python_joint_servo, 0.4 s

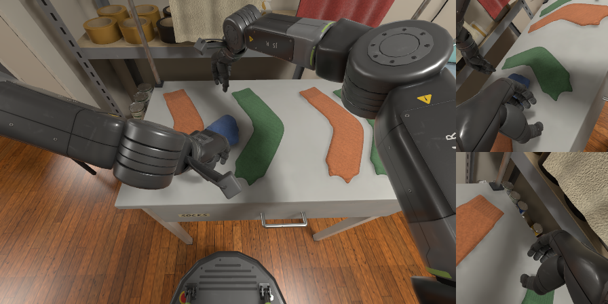R joints 111 2 -113 47 -76 49 -162, 700 22 877, -5 -2 -100, 89 45 -5, 36, tips 15 22 125, 21 72 125, 4 73 126, -12 73 122, -27 75 109. L joints 118 33 -103 140 58 -70 87, 369 30 878, 2 -1 -100, -88 48 -3, 35, tips 15 -22 124, 21 -72 125, 4 -72 125, -13 -73 121, -28 -75 109. Torso joints 182. Base. Head 0 46. Camera 155 1 1252, 57 0 -82, 0 -100 0
right.servo_j([1.940, 0.035, -1.975, 0.814, -1.320, 0.861, -2.829])
right.gripper.move(0.036)
right.move_thumb(0.015, 0.022, 0.125)
right.move_index(0.021, 0.072, 0.125)
right.move_middle(0.004, 0.073, 0.126)
right.move_ring(-0.012, 0.073, 0.122)
right.move_little(-0.027, 0.075, 0.109)
left.servo_j([2.062, 0.577, -1.806, 2.439, 1.013, -1.226, 1.524])
left.gripper.move(0.035)
left.move_thumb(0.015, -0.022, 0.124)
left.move_index(0.021, -0.072, 0.125)
left.move_middle(0.004, -0.072, 0.125)
left.move_ring(-0.013, -0.073, 0.121)
left.move_little(-0.028, -0.075, 0.109)
torso.move(0.182)
base.move(0.000, 0.000, 0.000)
head.move(-0.001, 0.797)

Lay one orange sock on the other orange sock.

right.servo_j([1.939, 0.026, -1.976, 0.805, -1.321, 0.864, -2.829])
right.move_thumb(0.015, 0.022, 0.124)
right.move_index(0.021, 0.072, 0.126)
left.servo_j([2.062, 0.589, -1.808, 2.445, 1.010, -1.221, 1.520])
left.gripper.move(0.036)
left.move_index(0.021, -0.073, 0.125)
base.move(0.000, 0.048, 0.000)
